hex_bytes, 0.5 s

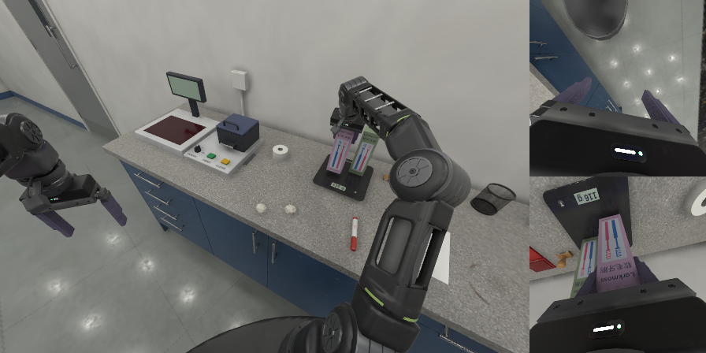R 317 465 702, 25 87 43, -86 0 50, 61. L -424 451 291, 0 100 0, -96 0 -26, 110. Camera 669, 0 70 72, 100 0 0

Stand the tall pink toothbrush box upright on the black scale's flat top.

80D8057FF800800800777800800800800800800000
